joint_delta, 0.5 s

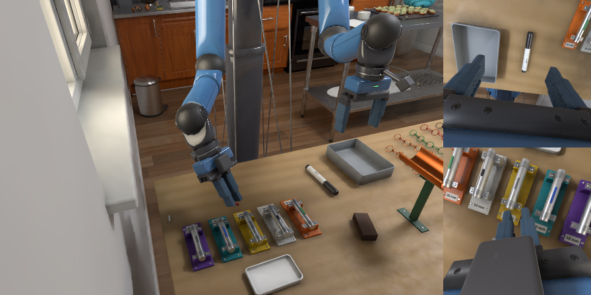R joints 29 8 87 30 -73 -56, 554 -362 920, 55 23 -80, 40 -92 0, 15. L joints -25 31 85 2 -111 -158, 563 -16 1053, 5 -6 -100, -7 -100 5, 94. Torso joints 802. Camera 1049 -581 1442, -77 30 -56, 38 92 -3

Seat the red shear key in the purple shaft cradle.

R521485470559420291500 L500499502500499500500
